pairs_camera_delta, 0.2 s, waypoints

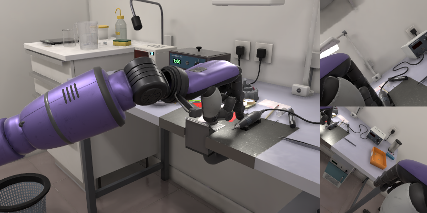R 192 89 255, 1 94 33, 76 -22 61, 168, tips 26 -18 216, 37 182 218, 7 183 219, -22 184 213, -49 181 180. L 224 21 883, 50 62 61, -62 75 -24, 0, tips 37 -77 140, 30 -84 218, 10 -76 130, -18 -70 116, -39 -68 104. Camera 352, -1 -94 -33

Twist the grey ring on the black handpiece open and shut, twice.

R: position x=+1 y=+0 z=+0 | L: position x=-3 y=-2 z=+4 rotation rx=-0.1 ry=-0.2 rz=+0.6 thumb thumb_x=+0 thumb_y=+0 thumb_z=+0 index index_x=+0 index_y=+1 index_z=-1 middle middle_x=+0 middle_y=+0 middle_z=+0 ring ring_x=+0 ring_y=+0 ring_z=+0 little little_x=+0 little_y=+0 little_z=+0
